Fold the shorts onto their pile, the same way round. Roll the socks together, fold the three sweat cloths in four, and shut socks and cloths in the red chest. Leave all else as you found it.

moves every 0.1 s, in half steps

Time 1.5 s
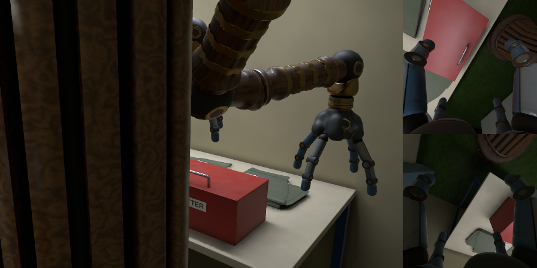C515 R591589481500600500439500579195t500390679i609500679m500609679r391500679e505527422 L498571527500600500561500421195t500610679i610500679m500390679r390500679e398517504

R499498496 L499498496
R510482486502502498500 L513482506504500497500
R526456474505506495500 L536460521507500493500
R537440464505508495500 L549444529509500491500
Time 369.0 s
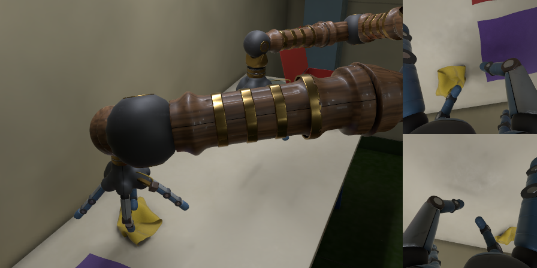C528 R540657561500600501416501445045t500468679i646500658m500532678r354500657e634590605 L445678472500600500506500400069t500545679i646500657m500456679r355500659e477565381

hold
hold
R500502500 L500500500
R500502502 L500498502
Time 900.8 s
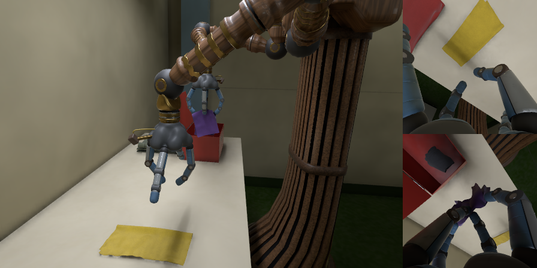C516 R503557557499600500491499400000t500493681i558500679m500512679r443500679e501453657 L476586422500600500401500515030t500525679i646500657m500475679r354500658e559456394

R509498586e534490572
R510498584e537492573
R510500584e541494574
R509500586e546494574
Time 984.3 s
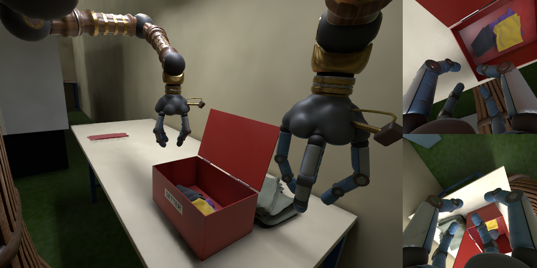C516 R554548337500600500418499557032t500465679i558500679m500517679r443500679e499435258 L473561441501600500583500444049t500535679i542500679m500466679r453500679e424447519

L438496566501484502500
L439498568500484500500
L438500566498484501500
L436500566499484503500
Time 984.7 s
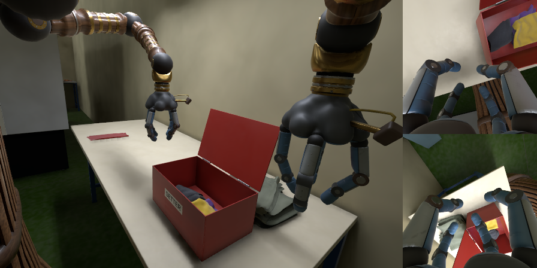C516 R554548337500600500418499557032t500465679i558500679m500517679r443500679e500435258 L460561456501600499589499454049t500535679i542500679m500466679r453500679e407444530

L437500567501482502500
L438500566501482502500
L443498562500486500500
L462498538500492500500
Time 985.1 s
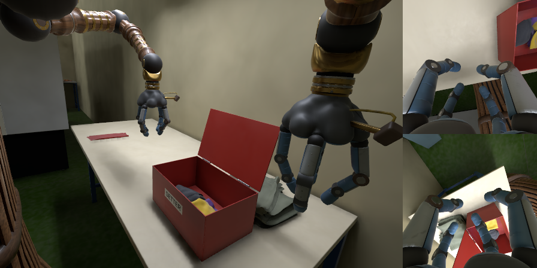C516 R554548337500600500418499557032t500465679i558500679m500517679r443500679e499435258 L448561470501600499594499465050t500535679i542500679m500466679r453500679e388440538

L485500511
hold
hold
hold
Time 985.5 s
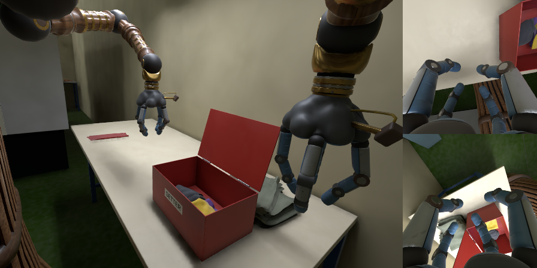C516 R554548337499600500418499557032t500465679i558500679m500517679r443500679e500435258 L448561470500600500594500466050t500535679i542500679m500466679r453500679e386440538

hold
L494500501
L495500503
hold
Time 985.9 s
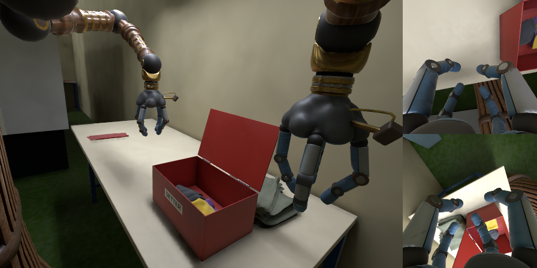C516 R554548337500600500418500557032t500465679i558500679m500517679r443500679e500435258 L447561470500600500594500466050t500535679i542500679m500466679r453500679e386440538

hold
hold
L468502535500490500500t500501500i587500491m500499500r419500492e459488511
L439504573500482500500i602500480r411500486
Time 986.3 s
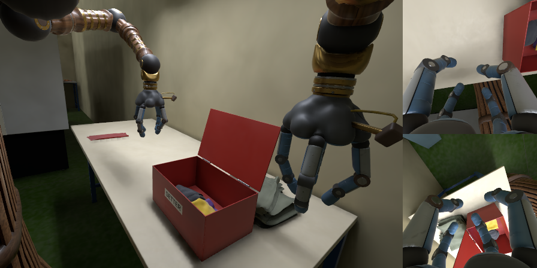C516 R554548337499600500418499557032t500465679i558500679m500517679r443500679e500435258 L443562475499600500595501470050t500535679i581500686m500465679r416500685e383439539

L426504588500482500500
L426506588500482500500r471500485
L430506586502480499500i512500490r485500489
L434506584502480499500r490500492
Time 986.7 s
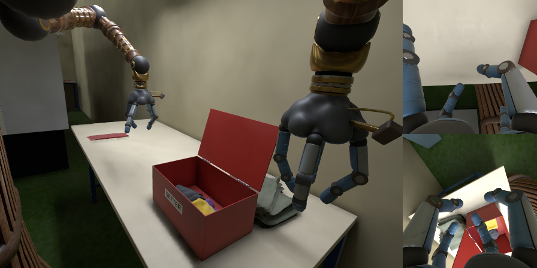C516 R553547337500600500418500557032t500465679i558500679m500517679r443500679e500435258 L428563495500600500599500484051t500536679i644500659m500465679r362500664e358435542

L433506582500480500500r492500494e391504498
L434506584500482500500r495500497e381522496
L432506585500482500500r497500498e393514488
L429506584501480502500r498500498e410496483
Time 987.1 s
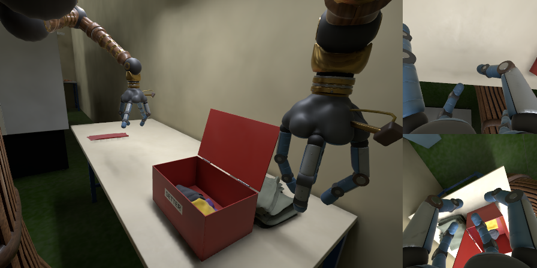C516 R554548337500600500418499557032t500465679i558500679m500517679r443500679e500435258 L413564513500600499600500499051t500536679i646500658m500465679r355500658e332437541

L432506585503480501500
L434504584502482499500r496500496
L434504584500482500500r495500496
L431506583501480502500e430516478
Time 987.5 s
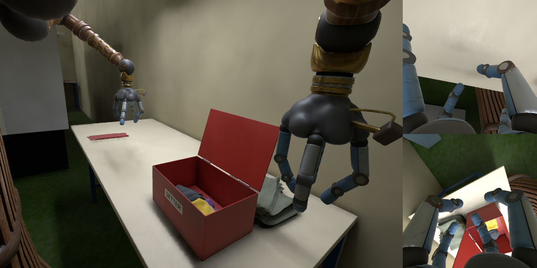C516 R554548337500600500418500557032t500465679i558500679m500517679r443500679e500435258 L398566532500600499599500514051t500536679i646500658m500465679r356500659e315435535

L431506583503480501500r496500496e423536477
L431506583502482499500r499500499e431528475
L433506582500482500500
L434506582501482502500
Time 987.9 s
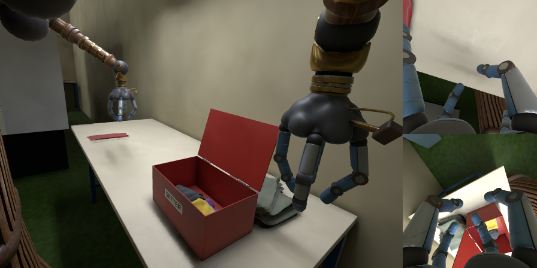C516 R553547337500600500418500557032t500465679i558500679m500517679r443500679e500435258 L383567551500600499596500528051t500536679i646500658m500465679r354500657e299440530

L441512576503484501500
L445518572502488499500
L448520569502492499500
L448520569503492501500
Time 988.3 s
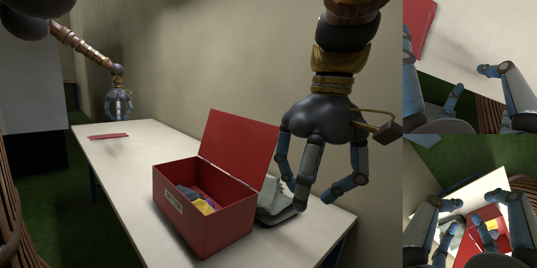C516 R554548338500600500418500557032t500465679i558500679m500517679r443500679e500435258 L372571567500600500593500536051t500536679i646500658m500465679r354500658e294444527

L447520567503492501500
L447520567500492500500
L448518569500492500500
L448518569503492501500
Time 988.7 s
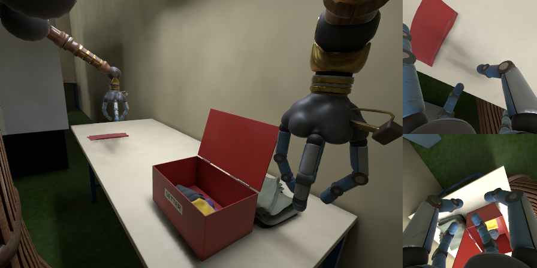C516 R554547338500600500418500557032t500465679i558500679m500517679r443500679e500435258 L360576583500600499591500542051t500536679i646500658m500465679r354500658e292450527

L449520566503490501500
L449520566503490501500
L450518568503492501500
L448518569503492501500
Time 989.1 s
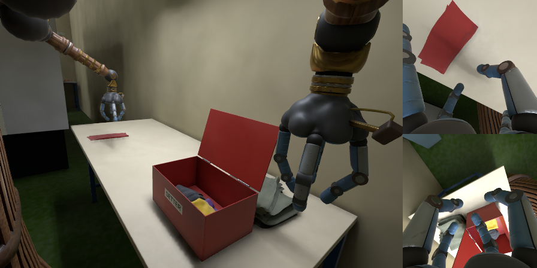C516 R554547338500600500418500557032t500465679i558500679m500517679r443500679e500435258 L349581598500600499588500548051t500536679i646500658m500465679r354500658e292457528

L447520567502492499500
L449520566502492499500
L450518568503492501500
L455516563503492501500
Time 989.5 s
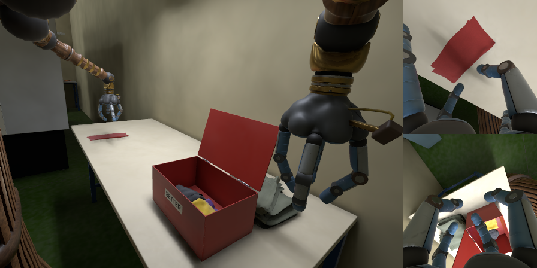C516 R553547338500600500418500557032t500465679i558500679m500517679r443500679e500435258 L338585614501600499585500553051t500536679i646500658m500465679r354500658e295466530

L471510538
hold
hold
hold
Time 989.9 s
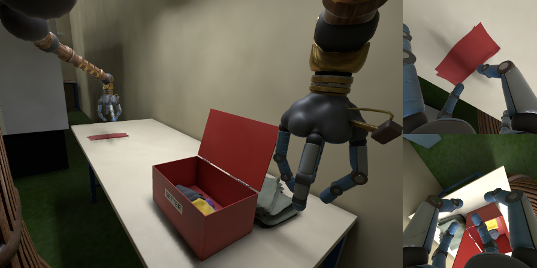C516 R553547338500600500418500557032t500465679i558500679m500517679r443500679e500435258 L335586617501600500584500554051t500536679i646500658m500465679r354500658e297469531

hold
L499498498
L501498497
L503498496
hold
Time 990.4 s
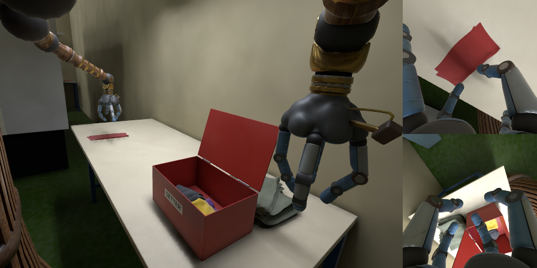C516 R553547338500600500418500557032t500465679i558500679m500517679r443500679e500435258 L336586617500600500584500554051t500536679i646500658m500465679r354500658e297469531

hold
L495522498500498500500
L489546501
L487558501500498500500
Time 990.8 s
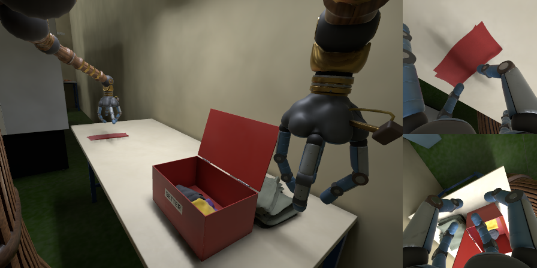C516 R554548337500600500418500557032t500465679i558500679m500517679r443500679e500435258 L335592617500600500584500555051t500536679i646500658m500465679r354500658e298473532

L488556503
L490556502501498502500
L489554501
L487554501502498499500
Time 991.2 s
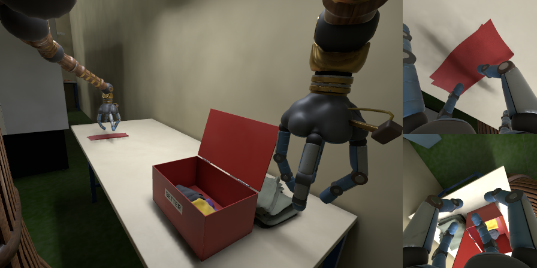C516 R553547338500600500418500557032t500465679i558500679m500517679r443500679e500435258 L332605618500600499583501556051t500536679i646500658m500465679r354500658e302482532

L489552501502498499500
L493538499
L497522499
L499516498
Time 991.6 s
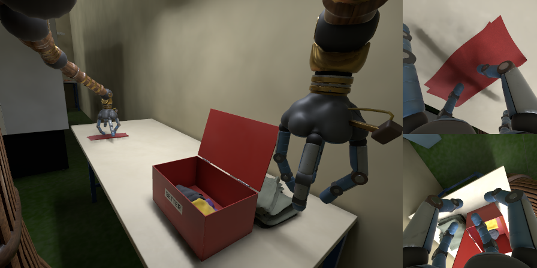C516 R553547338500600500418500557032t500465679i558500679m500517679r443500679e500435258 L331614618500600499582500557051t500536679i646500658m500465679r354500658e305490532

L499516498
L499516498
L501514497
L499506498
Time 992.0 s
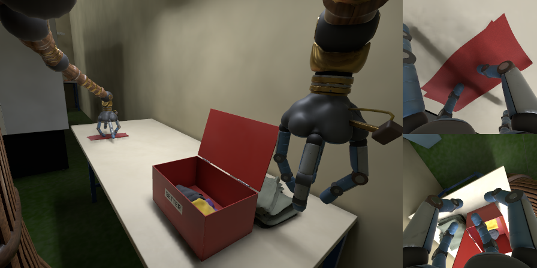C516 R554547338500600500418500557032t500465679i558500679m500517679r443500679e500435258 L331617618500600500582500557051t500536679i646500658m500465679r354500658e307492532

Lm500499500
hold
Lm501498500
Lt500497500m501502500
Lt500495500m500504500
hold
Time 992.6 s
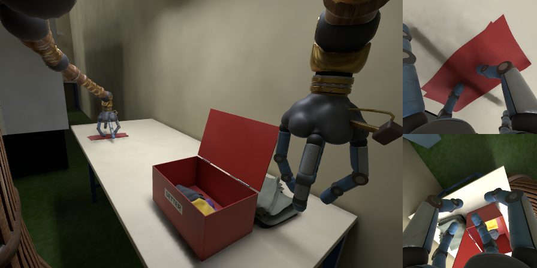C516 R554548338500600500418500557032t500465679i558500679m500517679r443500679e500435258 L331617618500600500582500557047t500533679i646500658m500466678r354500658e307492532

Lt500495500m500504500
Lt500496500m500504500
Lt500496500m500504500
Lt500496500m500504500
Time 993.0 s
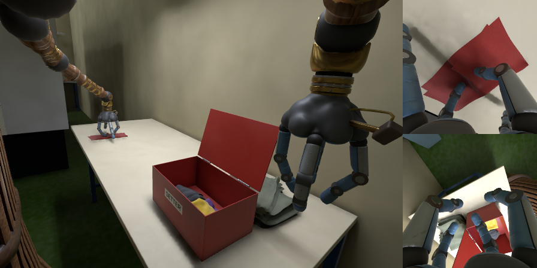C516 R554548338500600500418500557032t500465679i558500679m500517679r443500679e500435258 L331617618500600500582500557036t500527678i646500658m500471678r354500658e307493532

Lt500496501m500504501
Lt500496501m500504501
Lt500496500m500504500
Lt500495500m500505500
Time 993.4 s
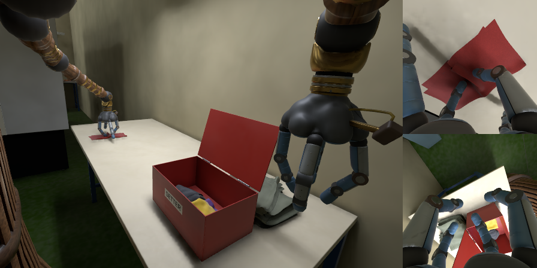C516 R554548338500600500418500557032t500465679i558500679m500517679r443500679e500435258 L331617618500600500582500557026t500522679i646500658m500476679r354500658e307492532

Lt500495500m500505500
Lt500496500m500504500
Lt500496500m500504500
Lt500496500m500504500
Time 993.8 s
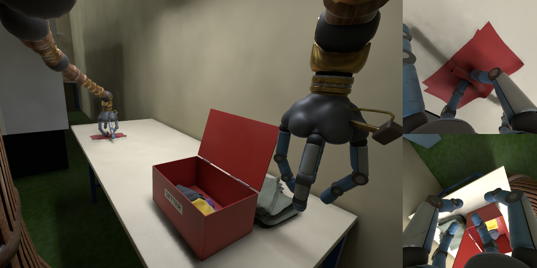C516 R554548338500600500418500557032t500465679i558500679m500517679r443500679e500435258 L331617618500600500582500557014t500516678i646500658m500482678r354500658e307493532

Lt500496501m500504501
Lt500496501m500504501
Lt500496500m500504500
Lt500495500m500505500
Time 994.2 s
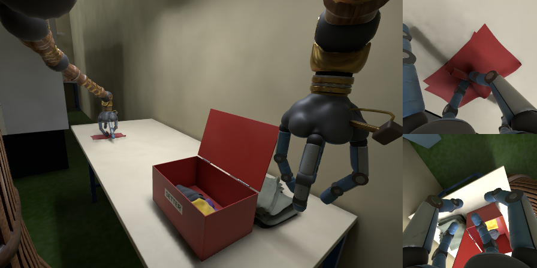C516 R554548338500600500418500557032t500465679i558500679m500517679r443500679e500435258 L331617618500600500582500557003t500510679i646500658m500487679r354500658e307492532

Lt500495500m500505500
Lt500497500m500501500
Lt500491495i497500502m500513493r503500502
Lt500482489i492500506m500525484r506500505
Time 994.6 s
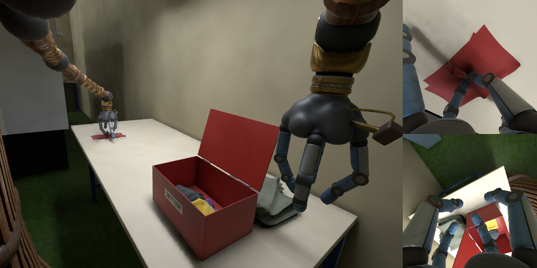C516 R554548337500600500418500557032t500465679i558500679m500517679r443500679e500435258 L331617618500600500582500557001t500508680i644500659m500488680r356500659e307492532

Lt500476484i492500506m500534476r508500506
Li492500506r508500506
Li492500506m500533477r508500506
Li492500505r508500506
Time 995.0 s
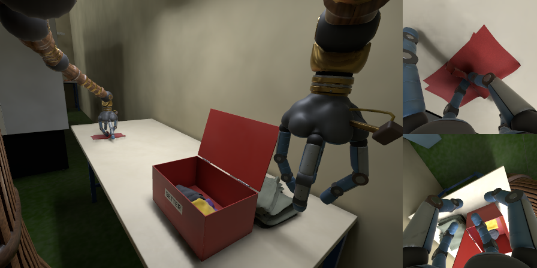C516 R554548337500600500418500557032t500465679i558500679m500517679r443500679e500435258 L331617618500600500582500557000t500508679i634500666m500488679r365500666e307492532

Li492500505r508500505
Li492500505r508500505
Li493500504r508500505
Li493500504r508500505
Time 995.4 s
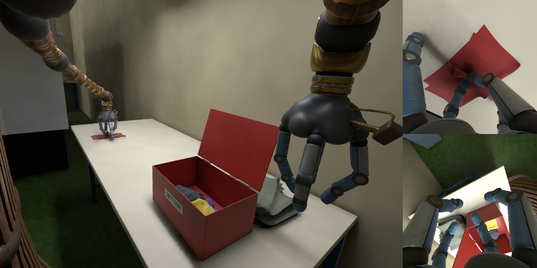C516 R554548337500600500418500557032t500465679i558500679m500517679r443500679e500435258 L331617618500600500582500557000t500508679i625500672m500488679r374500672e307492532

Li493500504r509500505
Li494500503r507500504
Li494500503r505500502
Li495500503r504500501
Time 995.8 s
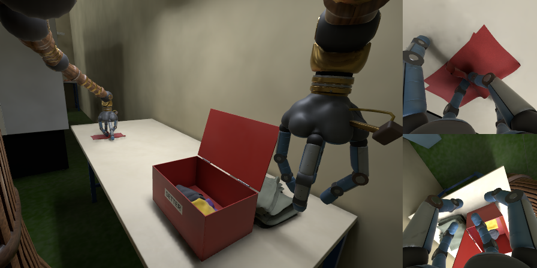C516 R554548337500600500418500557032t500465679i558500679m500517679r443500679e500435258 L331617618500600500582500557000t500508679i618500675m500488679r383500676e307492532

hold
Li498500501
hold
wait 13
L498494496
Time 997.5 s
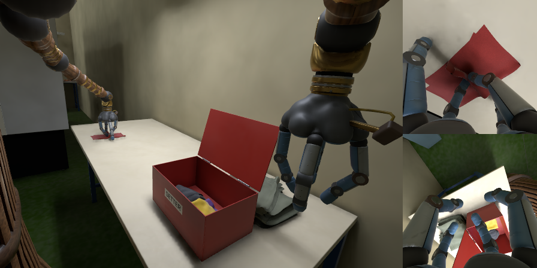C516 R554548338500600500418500557032t500465679i558500679m500517679r443500679e500435258 L331617618500600500582500557000t500508680i615500677m500488679r385500677e307492532

L498486496
L499478498
L499474498
L499474498
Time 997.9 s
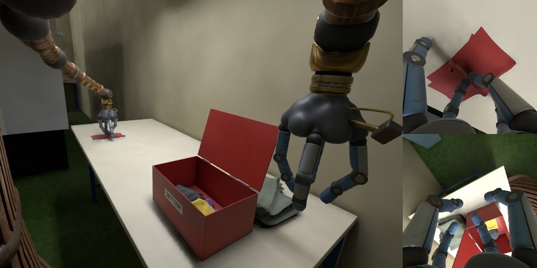C516 R553547338500600500418500557032t500465679i558500679m500517679r443500679e500435258 L331613618500600500582500557000t500508680i615500677m500488679r385500677e305489532

L499474498
L499470498
L499466498
L501464497
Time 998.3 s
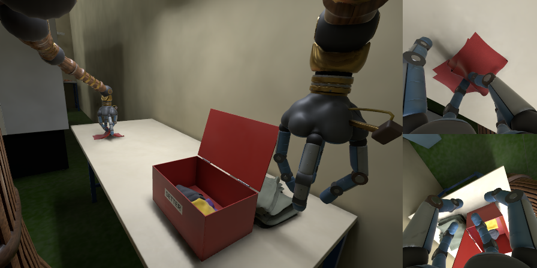C516 R553547338500600500418500557032t500465679i558500679m500517679r443500679e500435258 L331606618500600500582500557000t500508680i615500677m500488679r385500677e302484532

L499466498
L499478498
hold
hold
hold
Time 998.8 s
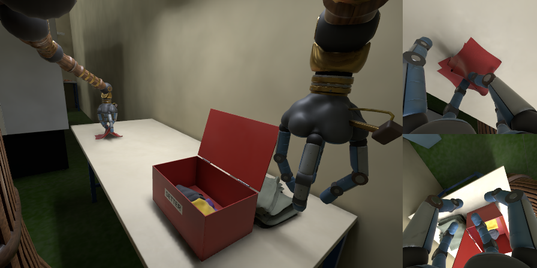C516 R554547338500600500418500557032t500465679i558500679m500517679r443500679e500435258 L331603618500600500582500557000t500508680i615500677m500488679r385500677e301481532

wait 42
Li498500500r504500501
Li488500505r513500505
Li487500505r513500505
Li487500504r513500504
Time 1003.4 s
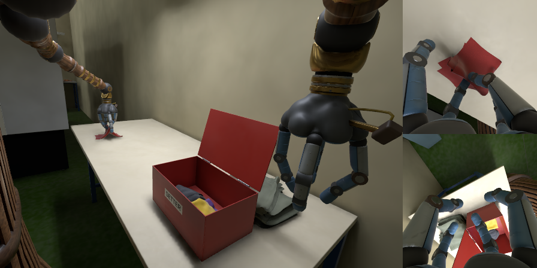C516 R553547338500600500418500557032t500465679i558500679m500517679r443500679e500435258 L331603618500600500582500557000t500508680i607500680m500488679r394500680e301481532

Li487500504r513500504
Li487500503r513500503
Li487500503r513500503
Li487500502r513500502
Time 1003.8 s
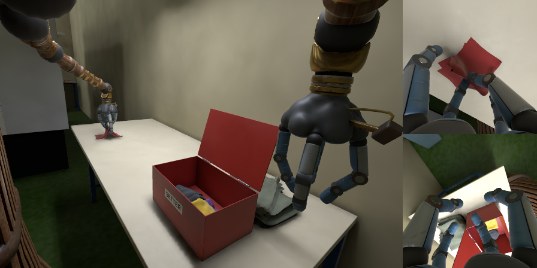C516 R553547338500600500418500557032t500465679i558500679m500517679r443500679e500435258 L331603618500600500582500557000t500508680i592500684m500488679r409500684e301481532

Li487500502r513500502
Li487500501r513500501
Li488500501r513500501
Li491500500r510500500
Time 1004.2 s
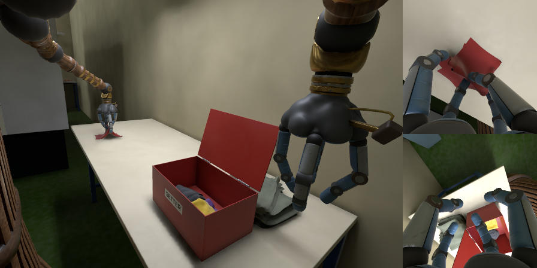C516 R553547338500600500418500557032t500465679i558500679m500517679r443500679e500435258 L331603618500600500582500557000t500508680i577500686m500489679r424500686e301481532

Li492500500r508500500
Lr505500499
L500490496i495500499r505500499
L500470496i496500499r504500499
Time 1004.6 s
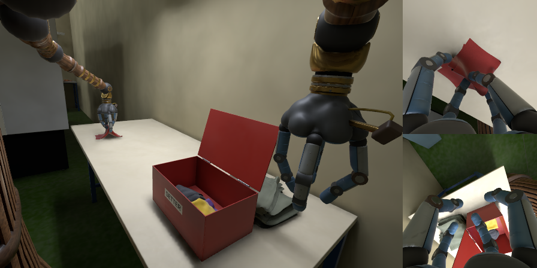C516 R553547338500600500418500557032t500465679i558500679m500517679r443500679e500435258 L331602618500600500582500557000t500509680i569500686m500489679r432500685e301481532

L499450498r504500499
L501442497i496500499r504500499
L503442496r504500499
L502444495i496500499r504500499
